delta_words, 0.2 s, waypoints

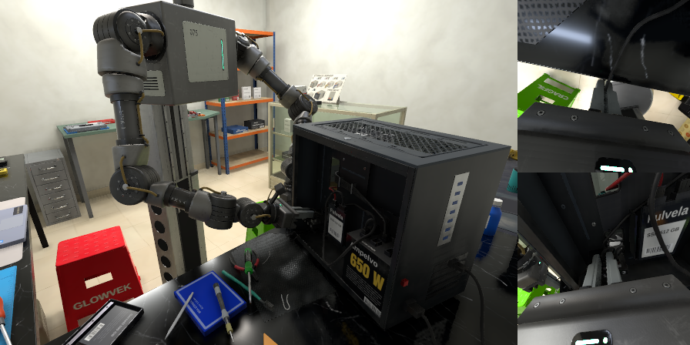R 146 418 737, 89 24 38, 40 -1 -92, 11. L 135 564 954, 7 99 -8, -77 0 -64, 3. Base. Camera 1321, -1 36 93, 100 2 0

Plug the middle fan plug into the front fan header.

R left 1 down 1 near 1 tipaway 0 open 8 L right 0 tipaway 0 close 3 B500500500
